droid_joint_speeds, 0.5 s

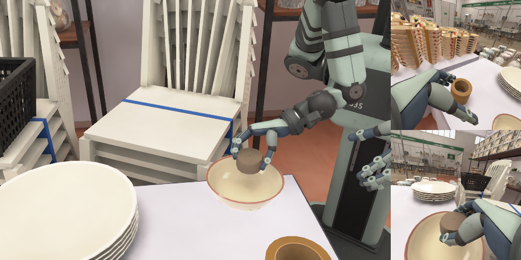R joints 148 -15 44 133 73 2 124, 468 -152 112, 70 4 -71, 22 -96 17, 51, tips 13 8 105, 17 71 105, 3 73 105, -10 70 102. L joints 144 40 67 123 53 10 46, 509 71 242, 31 -73 -61, -87 -48 12, 81, tips 13 10 103, 18 -89 104, 3 -89 105, -11 -90 102. Torso joints 522. Camera 1068 170 594, -67 -53 -52, -62 78 0

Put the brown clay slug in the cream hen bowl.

[-0.41, -0.01, -0.06, -0.18, 0.21, 0.18, 0.06, 0.54, 0.000, 0.000, 0.000, 0.000, 0.000, 0.000, 0.000, 0.000, 0.000, 0.000, 0.000, 0.000, 0.00, 0.00, 0.00, 0.00, 0.00, 0.00, 0.00, 0.00, 0.000, 0.000, 0.000, 0.000, 0.000, 0.000, 0.000, 0.000, 0.000, 0.000, 0.000, 0.000, -0.001]
